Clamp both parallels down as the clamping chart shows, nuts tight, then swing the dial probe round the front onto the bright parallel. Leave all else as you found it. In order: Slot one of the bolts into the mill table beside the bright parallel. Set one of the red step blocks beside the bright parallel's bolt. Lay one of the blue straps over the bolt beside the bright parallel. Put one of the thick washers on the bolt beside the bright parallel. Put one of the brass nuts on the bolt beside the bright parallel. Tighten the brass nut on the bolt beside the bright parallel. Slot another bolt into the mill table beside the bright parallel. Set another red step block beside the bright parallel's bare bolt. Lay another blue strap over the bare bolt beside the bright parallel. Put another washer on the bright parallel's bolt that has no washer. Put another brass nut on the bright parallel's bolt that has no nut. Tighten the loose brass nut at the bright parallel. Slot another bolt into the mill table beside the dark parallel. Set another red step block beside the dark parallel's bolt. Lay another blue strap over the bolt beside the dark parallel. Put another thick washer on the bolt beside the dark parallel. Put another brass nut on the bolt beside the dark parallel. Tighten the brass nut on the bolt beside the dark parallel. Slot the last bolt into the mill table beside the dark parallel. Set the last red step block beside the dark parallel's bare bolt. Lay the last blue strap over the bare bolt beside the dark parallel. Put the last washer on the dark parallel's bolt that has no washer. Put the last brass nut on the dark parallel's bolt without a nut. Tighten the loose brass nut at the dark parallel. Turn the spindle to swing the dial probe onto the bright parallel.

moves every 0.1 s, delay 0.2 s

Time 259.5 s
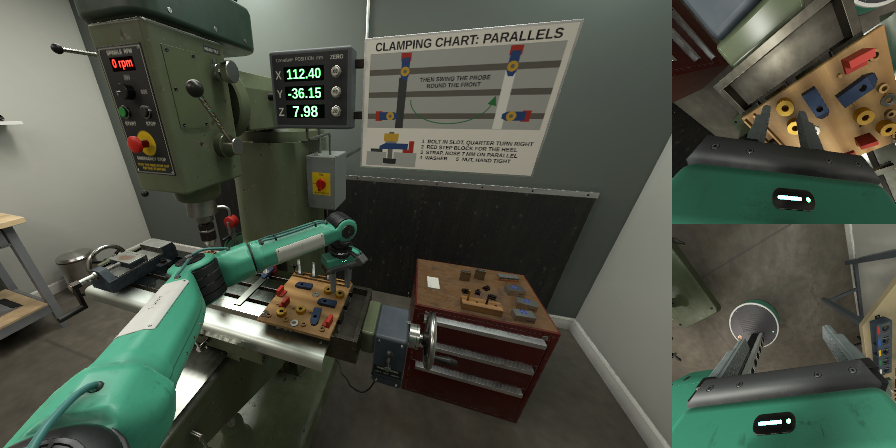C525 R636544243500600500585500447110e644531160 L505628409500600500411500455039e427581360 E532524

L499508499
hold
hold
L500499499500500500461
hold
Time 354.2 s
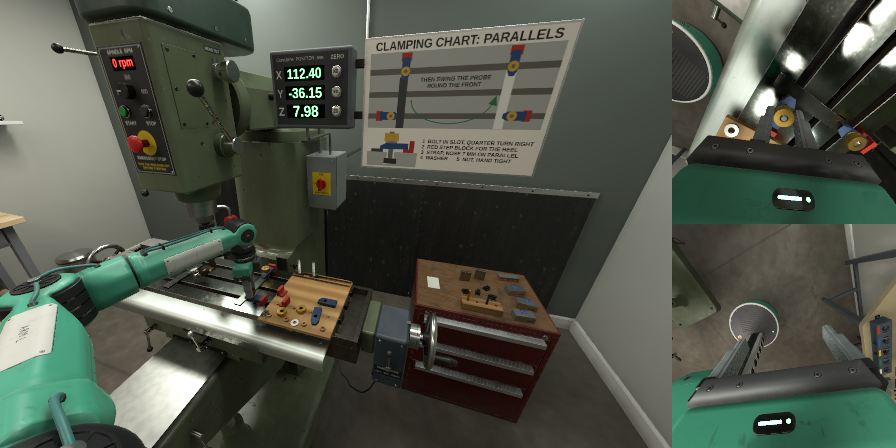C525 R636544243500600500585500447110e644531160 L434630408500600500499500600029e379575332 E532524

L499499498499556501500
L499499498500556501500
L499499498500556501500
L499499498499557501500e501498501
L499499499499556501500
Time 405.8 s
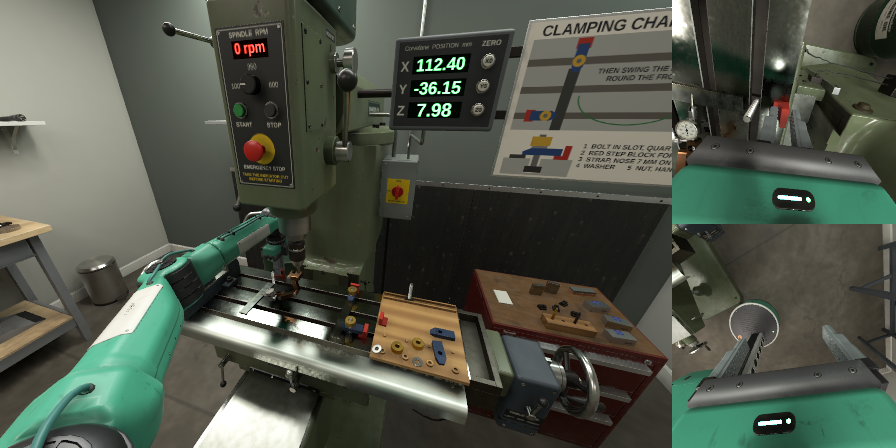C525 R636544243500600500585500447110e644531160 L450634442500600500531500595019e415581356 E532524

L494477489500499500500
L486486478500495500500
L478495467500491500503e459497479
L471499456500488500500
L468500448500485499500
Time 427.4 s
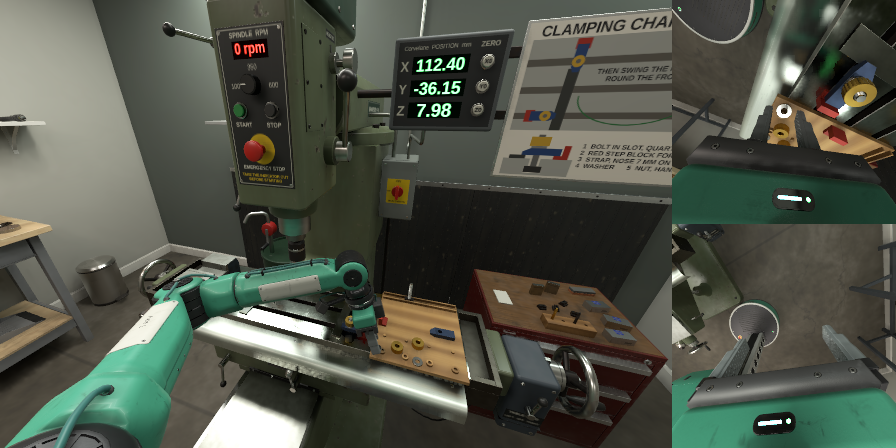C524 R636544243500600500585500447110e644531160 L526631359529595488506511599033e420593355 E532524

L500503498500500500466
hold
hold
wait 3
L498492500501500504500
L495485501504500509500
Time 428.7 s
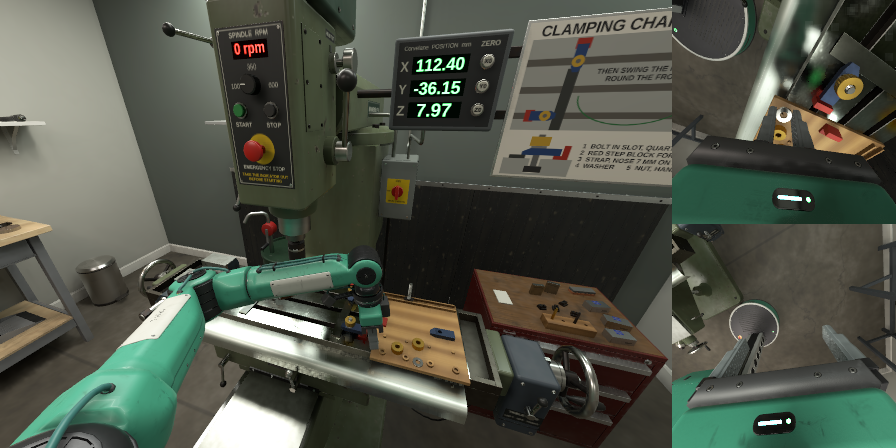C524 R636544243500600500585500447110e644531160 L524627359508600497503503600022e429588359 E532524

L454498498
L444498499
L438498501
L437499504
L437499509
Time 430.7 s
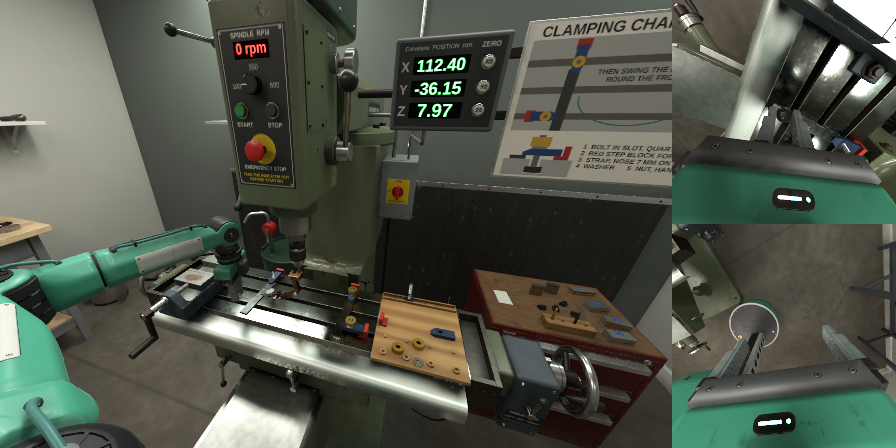C524 R636544244500600500585500447110e645531161 L429625401501600499505501600022e374569326 E532524

L534499544
L534498534
L532498525
L526498517
L518498511
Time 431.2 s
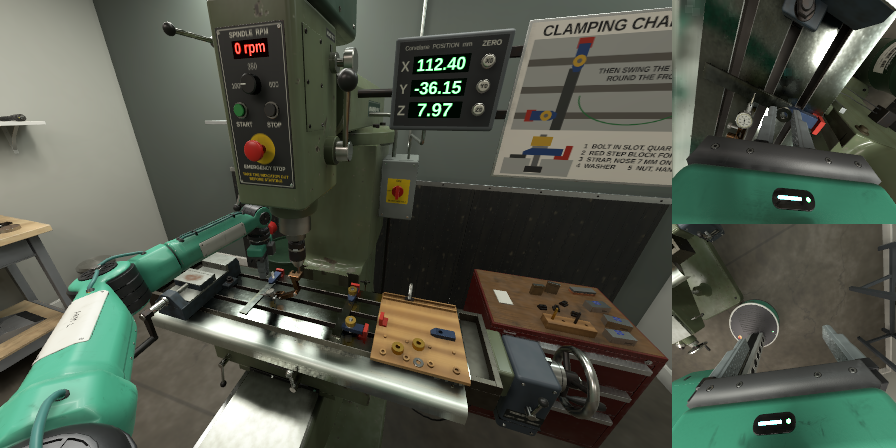C525 R636544243500600500585500447110e644531160 L443625426500600499505501600022e396577346 E532524

L509498505
L503498501500500500500
hold
hold
hold
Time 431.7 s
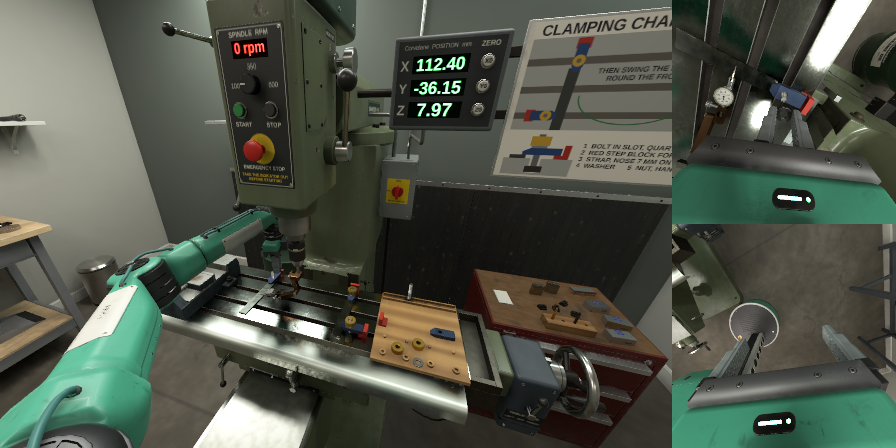C525 R636544243500600500585500447110e644531160 L451625433500600500505500600022e405578352 E532524

hold
L501499498
hold
L501499498
hold
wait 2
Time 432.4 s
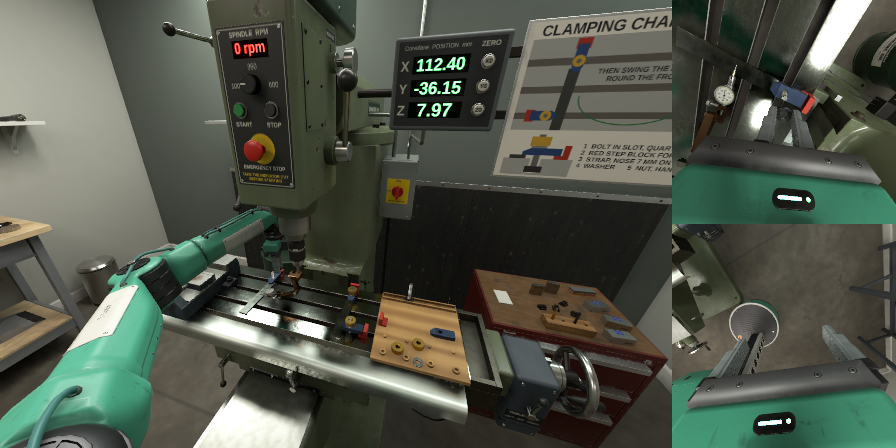C525 R636544243500600500585500447110e644531160 L451625432500600500505500600022e405579352 E532524

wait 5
L498499499
L496499499
L495499498
L495499498
L495499499
L495499499
L495499499
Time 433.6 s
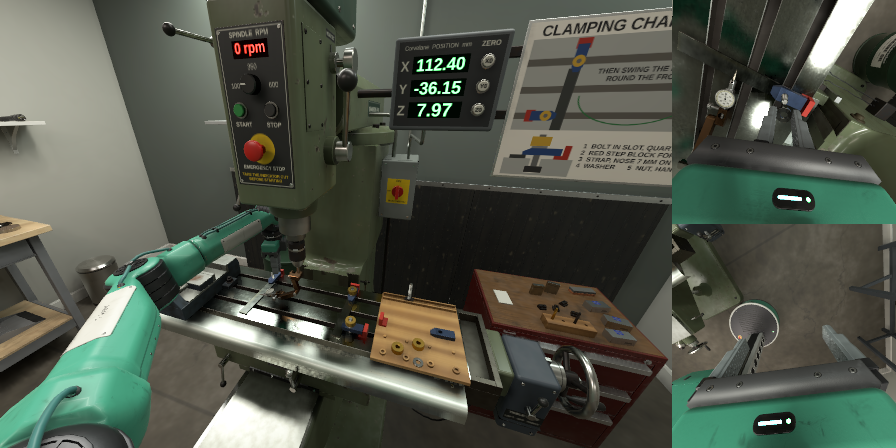C525 R636544243500600500585500447110e644531160 L449625432500600500505500600022e404578351 E532524

L494499498
L494499498
L495499499
L496500499
L496500499
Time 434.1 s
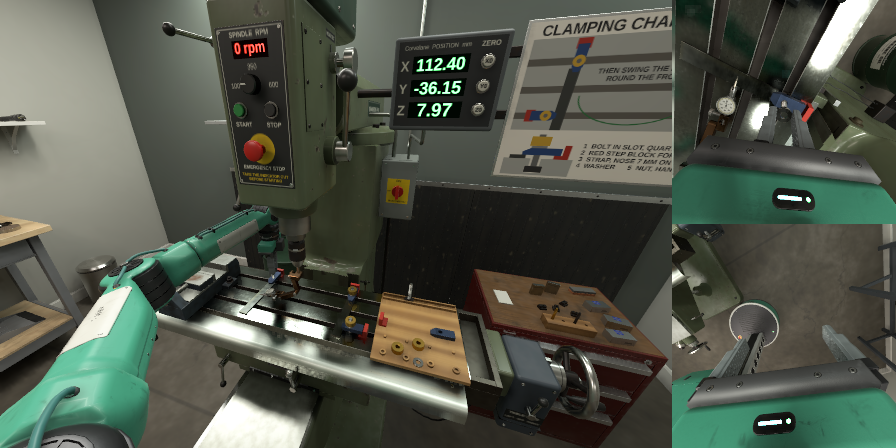C525 R636544243500600500585500447110e644531160 L447625432500600500505500600022e403578350 E532524

L496500499
L498500499
L500501499
L501501499
L501501499
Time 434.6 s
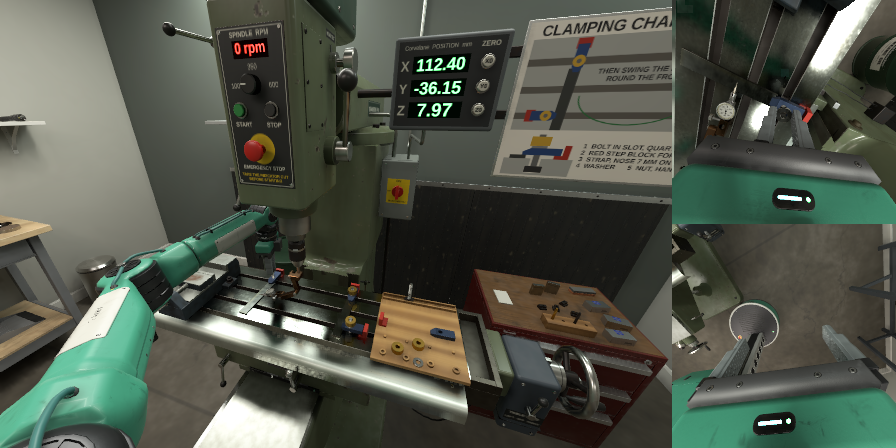C525 R636544243500600500585500447110e644531160 L445626432500600500505500600022e402578350 E532524

L501501499
L501501499
L500502499
L499502499
L499503498
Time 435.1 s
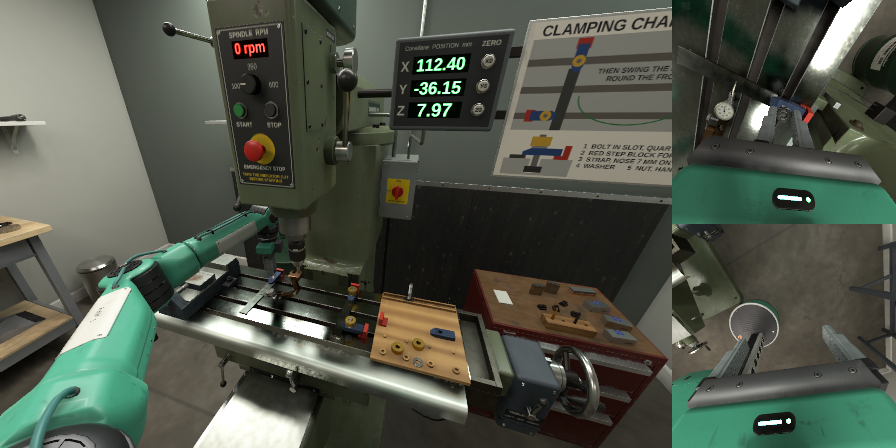C525 R636544243500600500585500447110e644531160 L446627432500600500505500600022e402579350 E532524

L499504498
L499504499
L500504499
L500505499
L500505499
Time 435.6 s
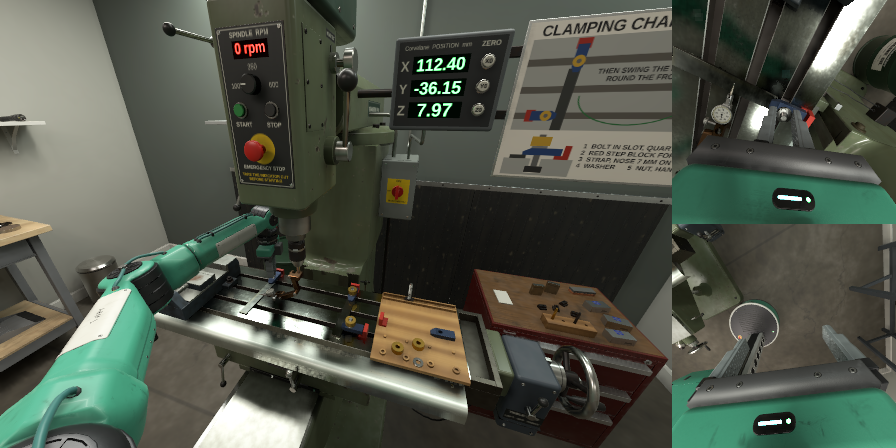C525 R636544243500600500585500447110e644531160 L445629432500600500505500600022e402580350 E532524

L500504499
L500504499
L500499499
hold
hold
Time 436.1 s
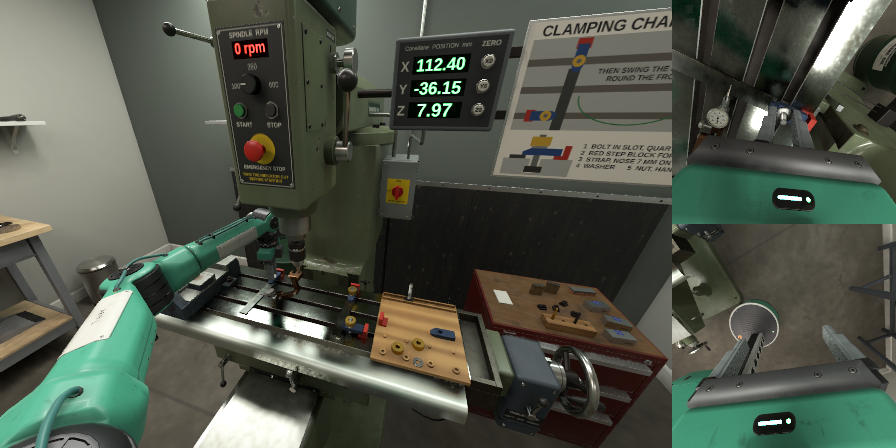C524 R636544243500600500585500447110e644531161 L445632432500600500505500600022e402581350 E532524

hold
hold
hold
hold
L499498499
hold
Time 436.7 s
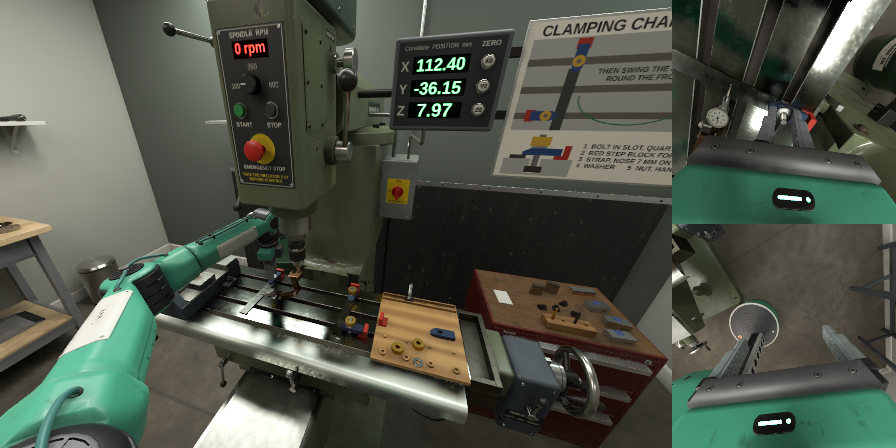C525 R636544243500600500585500447110e644531160 L445632432500600500505500600022e402581350 E532524

hold
hold
L500498499500500500511
hold
hold
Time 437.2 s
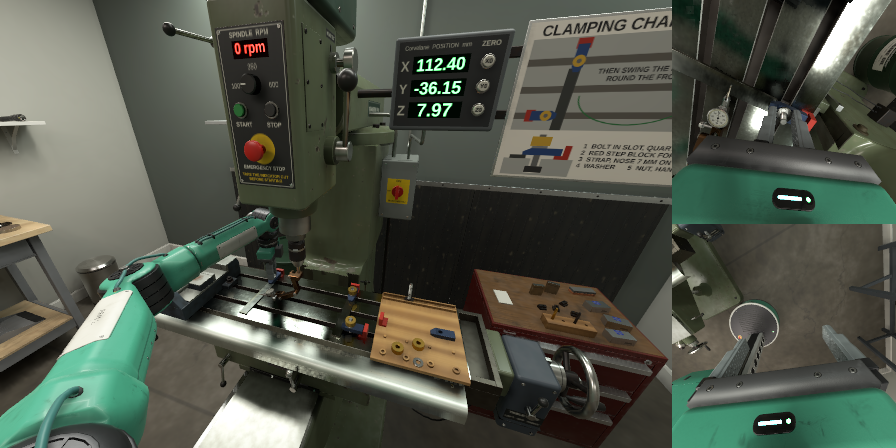C525 R636544243500600500585500447110e644531160 L445632432500600500505500600026e402580350 E532524

hold
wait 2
L499488498
L498478497
L492479490501497500500
L485486481500493500500
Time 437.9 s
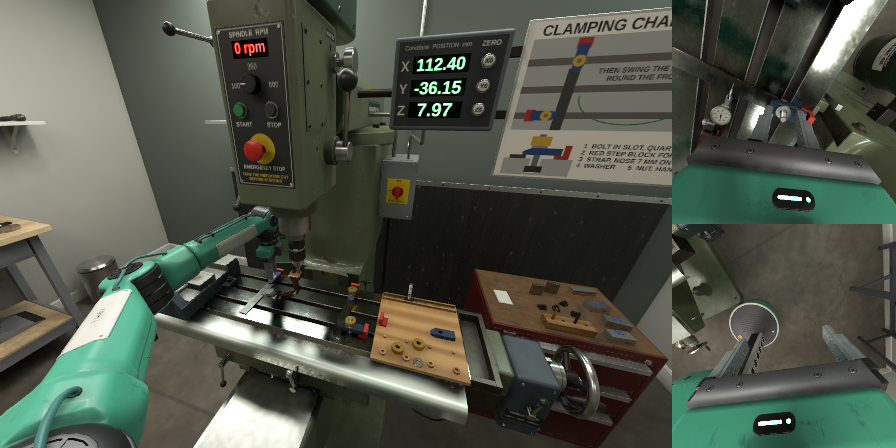C525 R636544243500600500585500447110e644531160 L445628432500600500505500600033e402580350 E532524

L476494469500487500500
L472498459500481500500
L472499448500477499500
L476499441500474499500
L480499437499473499500
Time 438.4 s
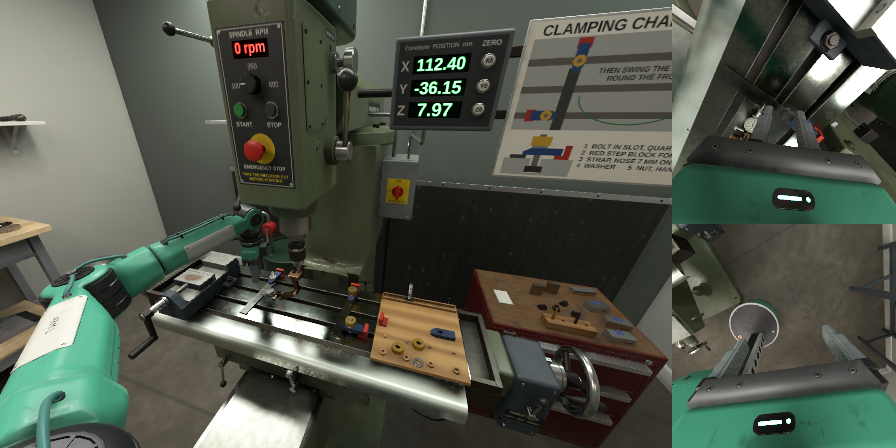C525 R636543243500600500585500447110e644531160 L433624414500600501477499597033e382574335 E532524

L487500436499474499503
L501500440499475500500
L516500446499476500500
L535501456499476499500
L550501465499475499500
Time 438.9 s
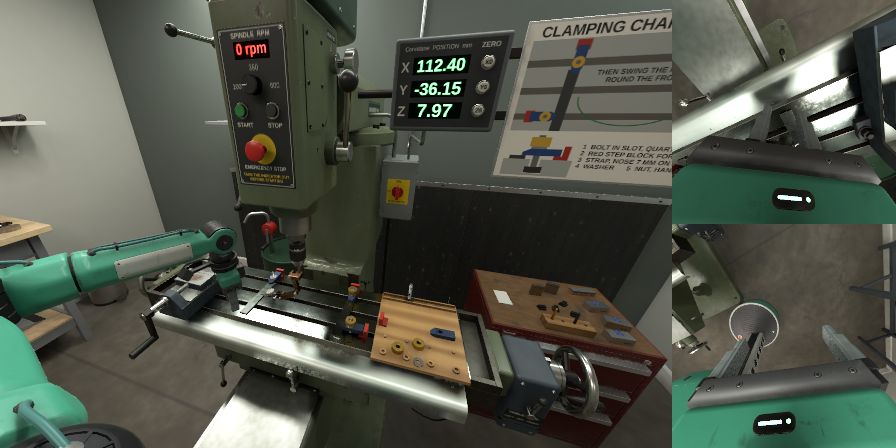C524 R636544244500600500585500447110e645531161 L430624385500600501438499578036e368562318 E532524

L560501472499474499500
L563501477500473499500
L564501478500473499500e533527540
L564500479500473499500
L564499481500474499500
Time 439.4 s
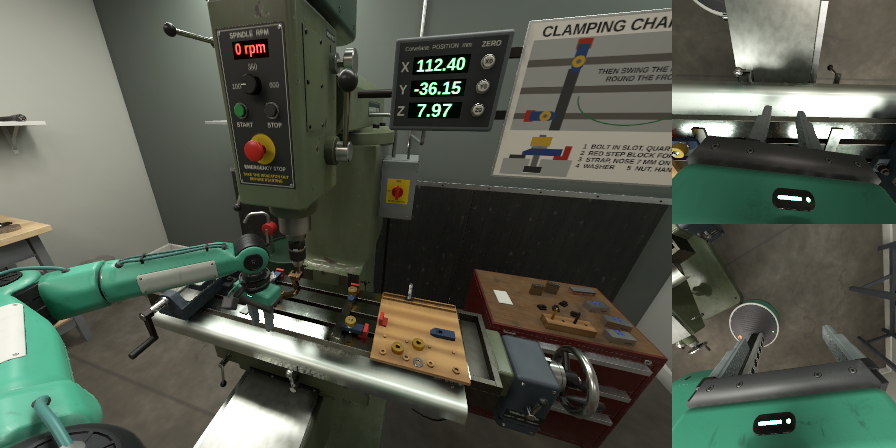C524 R636544244500600500585500447110e644531161 L462625367500600501407500536036e377571330 E532524

L564501483499474499503
L565501486500473499500
L565501489500473500500
L565500492500473499500
L565500495500474499500e567515524
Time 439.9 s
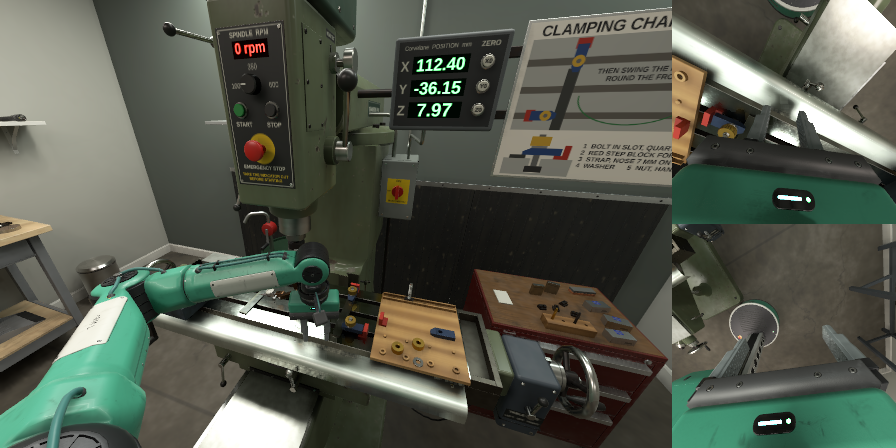C525 R636544243500600500585500447110e644531161 L493625360500600501400500492039e399583347 E532524

L562501498500475499500e564506519
L559501499500476499500e559495516
L550500500501479499500
L541499501501483499500
L529500501500488499500
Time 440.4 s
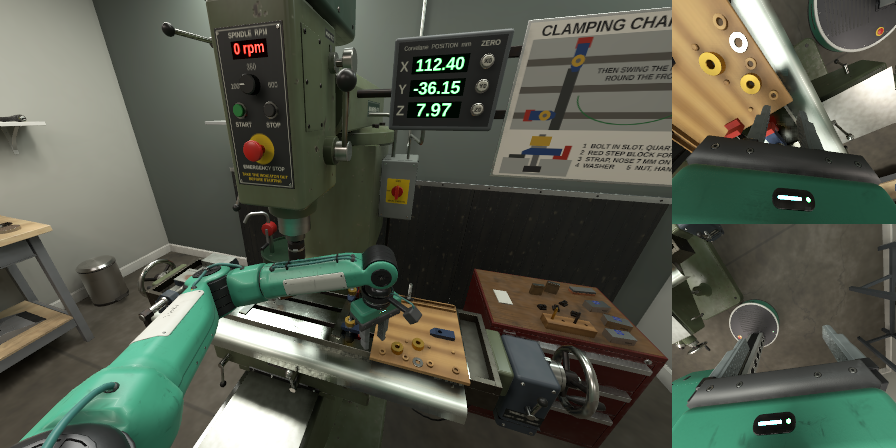C525 R636544243500600500585500447110e644531160 L530626358499600500417500444039e439588361 E532524

L518500500500492499500
L509500500500495499500
L503499500
hold
L499499500
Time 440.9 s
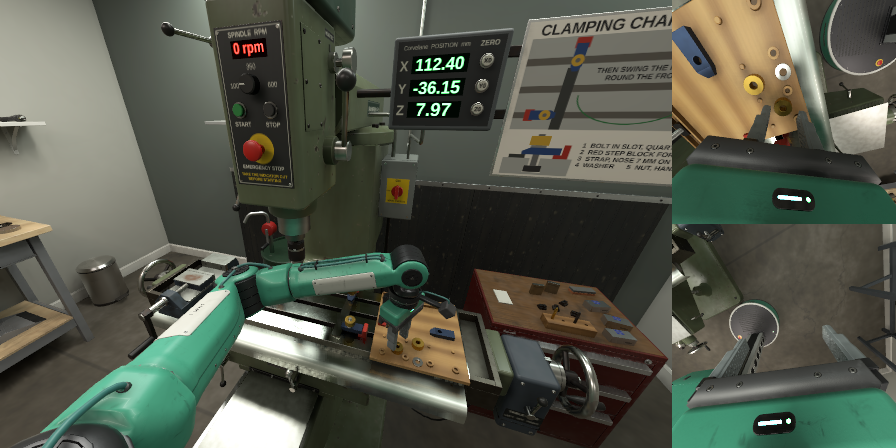C525 R636544243500600500585500447110e644531160 L540626359500600500426500433039e449590361 E532524

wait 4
L497499500
hold
hold
L498500500
hold
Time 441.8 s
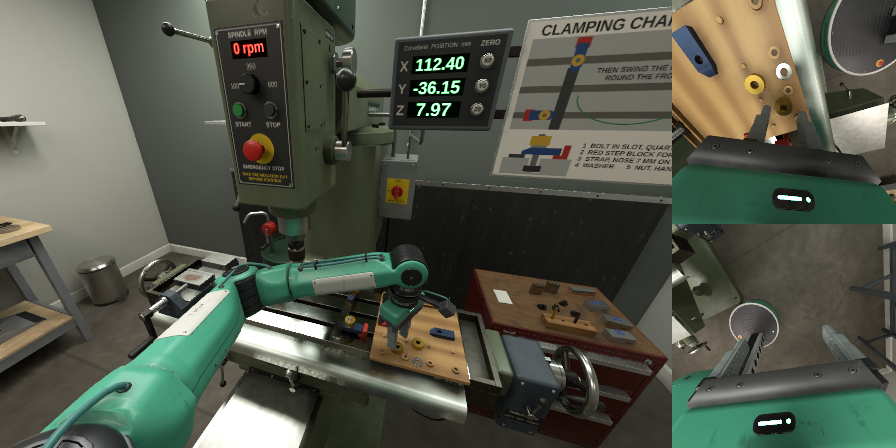C525 R636544243500600500585500447110e644531160 L539626359500600500426500433039e448590361 E532524

L499501500
L499508500500499500500
L499515500500498500500
L499516500
L499513500
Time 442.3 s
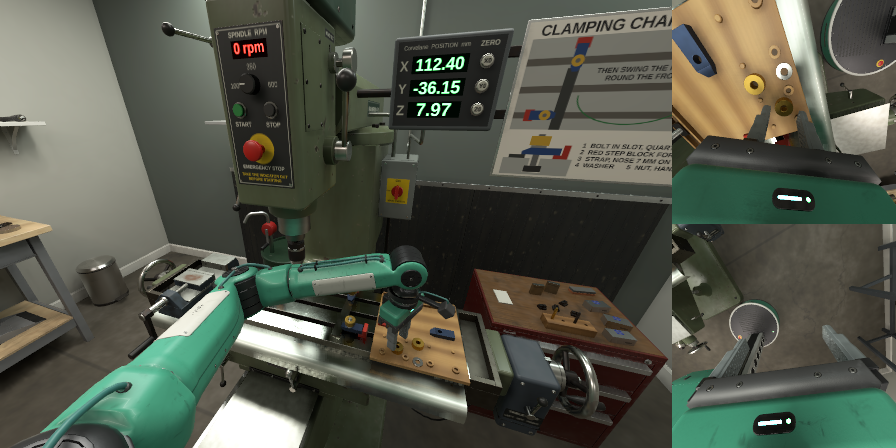C524 R636544243500600500585500447110e644531160 L539628359500600500426500433039e448590361 E532524

L499508500
L499503500
hold
hold
L499499499500500500461
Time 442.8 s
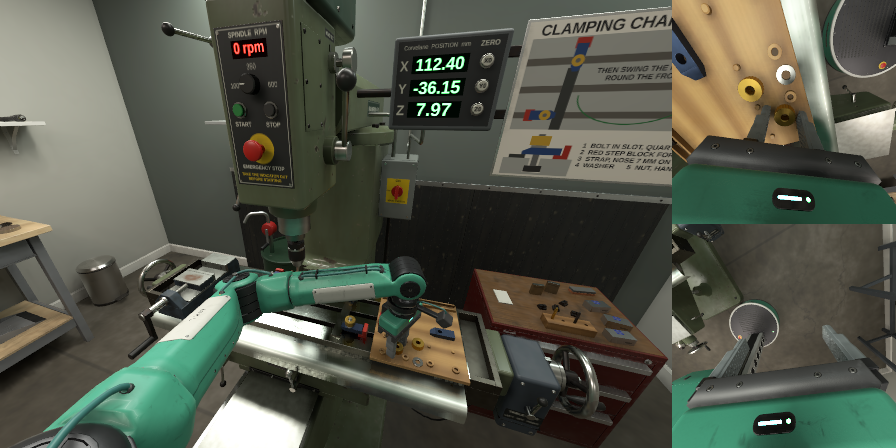C525 R636544243500600500585500447110e644531160 L540634359500600500427500432039e448593360 E532524

hold
hold
hold
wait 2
L498488500
L496478499
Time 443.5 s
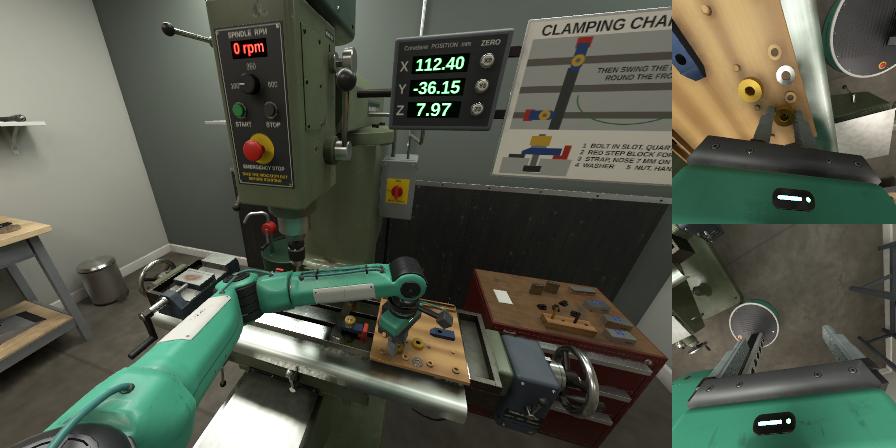C525 R636544243500600500585500447110e644531160 L540634359500600500427500432028e448593360 E532524

L489478499500499500500e493488503
L478484499500497500500
L463491499500493500500
L450496499500490500500
L440498498499487500500
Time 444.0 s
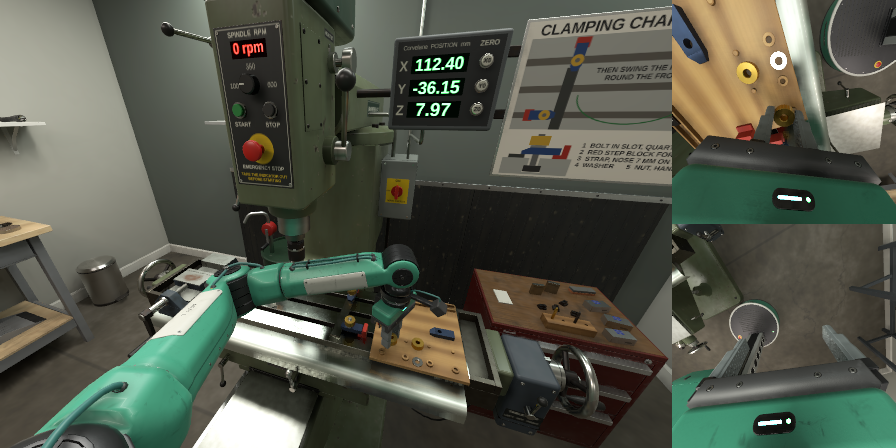C524 R636544243500600500585500447110e643531160 L533626359500600501429500430028e444589361 E532524

L435498499499486500500
L434499501500485500500e436488480
L434499503500485500500
L435499506499485500500
L435499510499485500500
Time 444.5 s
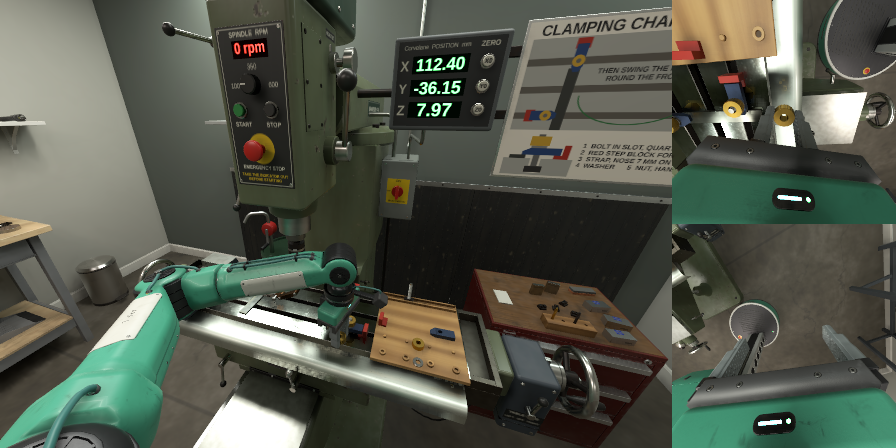C525 R636544243500600500585500447110e644531160 L501625359500600501449501414028e413587354 E532524

L435499513500485501500
L436498515500485501500
L437498517500485500500
L438498519500485500500
L438499519500486500500
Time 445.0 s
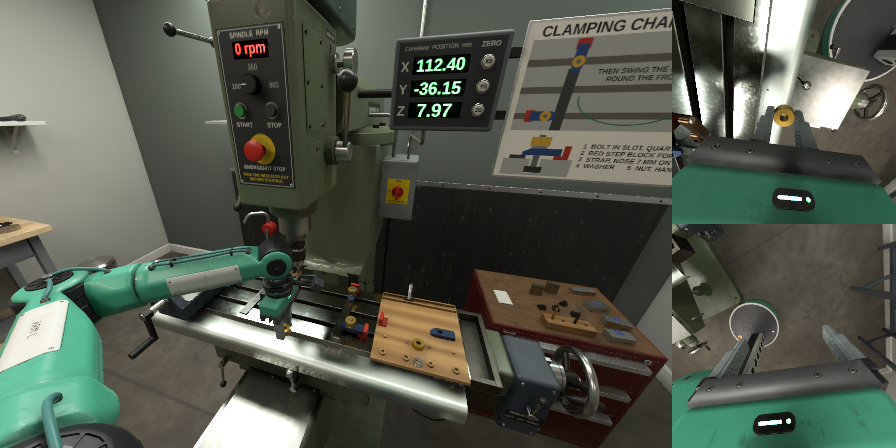C524 R636544243500600500585500447110e644531161 L463625367500600500478500402028e377572331 E532524

L438499521500486500500
L443498526500486501500
L451498533501486501500
L467499542501486500500
L483499550500486500500
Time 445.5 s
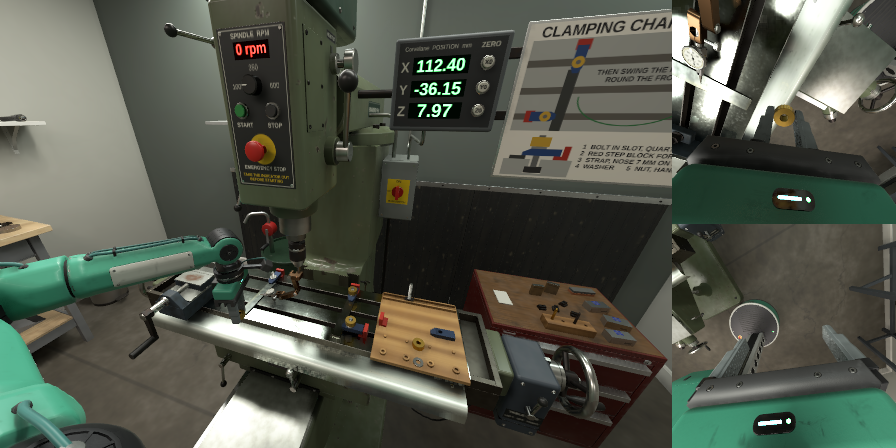C524 R636544244500600500585500447110e645531161 L434624379500600499502499400028e367561317 E532524

L500499555500487501500
L512499557501487501500e533528543
L519499556501487501500
L522497553501487500500
L523498544501488500500
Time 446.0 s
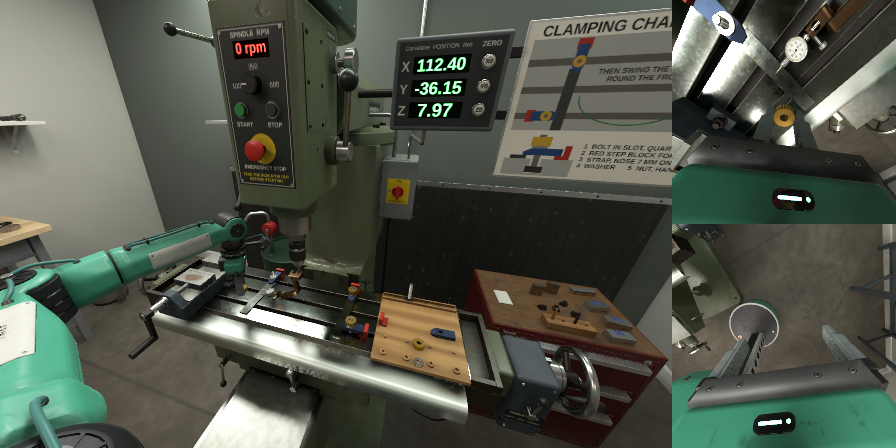C525 R636543244500600500585500447110e644531160 L431624410500600499530499405028e380572333 E532524

L522498535501491501500
L518498525501494501500
L514498516501495500500
L509498508501497500500
hold
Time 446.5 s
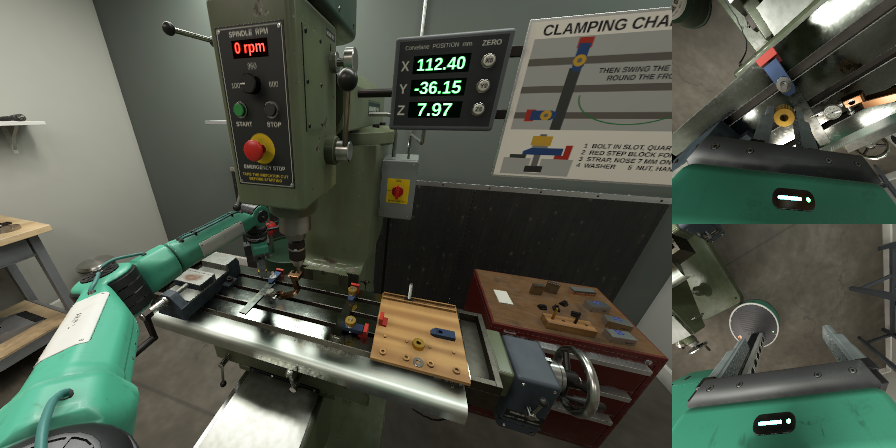C525 R636544243500600500585500447110e644531160 L439625427500600499544499410028e395578345 E532524

hold
hold
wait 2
L501498498
L502498498
hold
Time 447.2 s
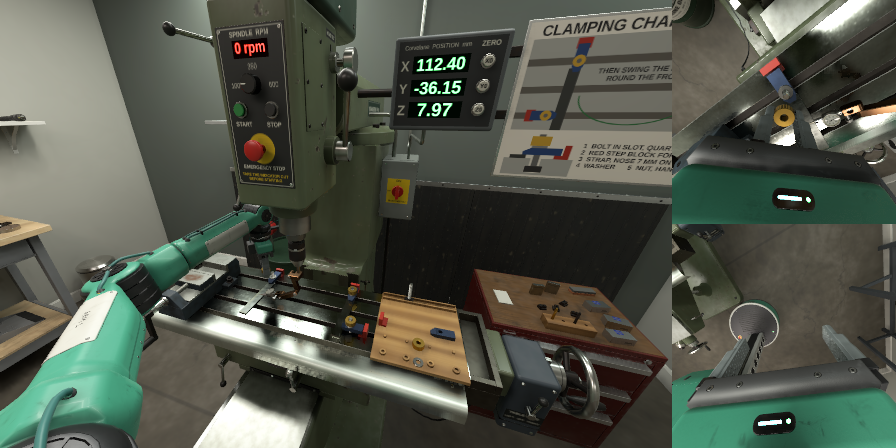C525 R636543243500600500585500447110e644531160 L441624429500600500546500411028e398579347 E532524

hold
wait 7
L502499500
L504499502
L505499502
L504499502
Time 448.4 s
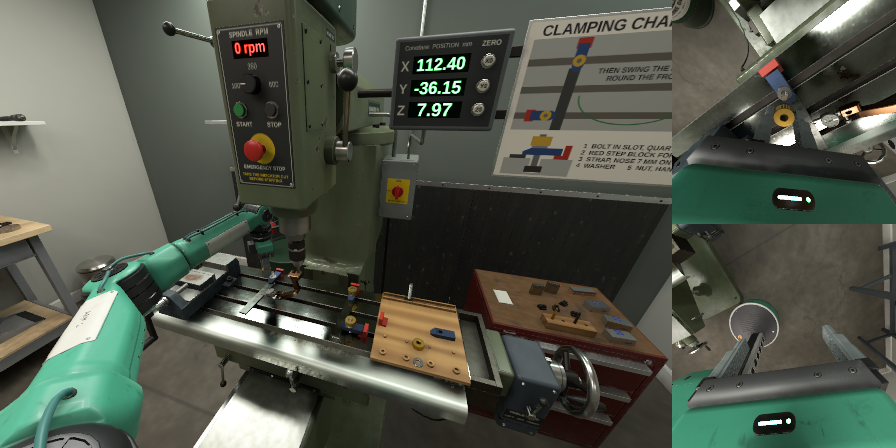C525 R636543243500600500585500447110e644531160 L442624429500600500546500411028e398579347 E532524

L504499502
L504499502
L504499502
L504499502
L504500502
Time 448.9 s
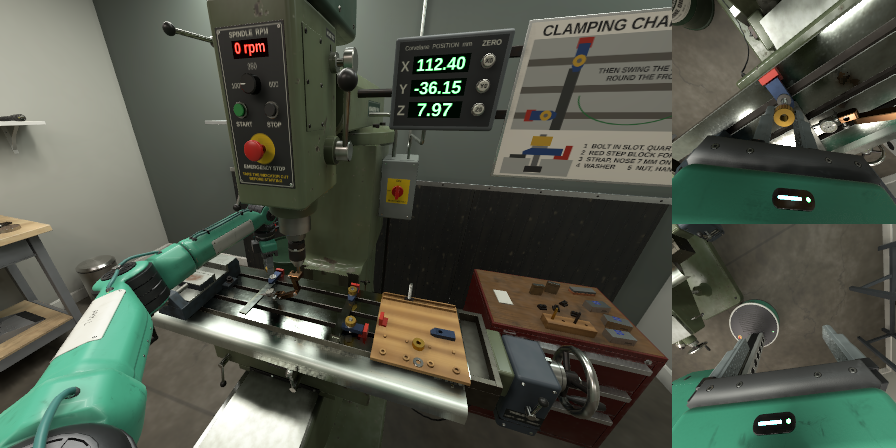C525 R636543243500600500585500447110e644531160 L444625431500600500546500411028e401579349 E532524

L503500501
L501500499
L499500498
L499501498
L499501498
